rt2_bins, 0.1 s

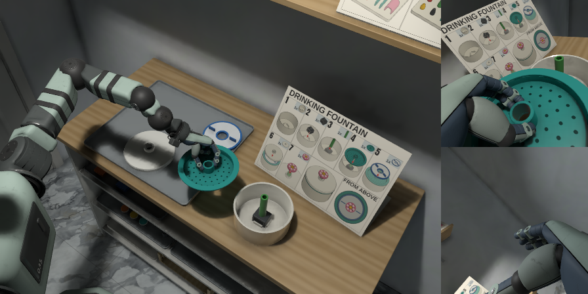R 445 -335 341, 54 83 16, 83 -55 4, 81, tips 13 -10 103, 18 89 104, 3 90 105, -11 90 102. L 531 293 178, 18 -48 -86, -93 -36 1, 26, tips 13 -19 104, 20 -57 105, 5 -58 105, -8 -36 47. Camera 503 -506 1193, 5 65 -76, 100 -8 0

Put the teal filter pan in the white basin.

0 128 128 128 128 128 128 0 128 128 128 128 128 128 128 128 128 128 128 128 129 124 128 128 128 125 221 128 128 128 128 128 128 128 128 128 128 128 128
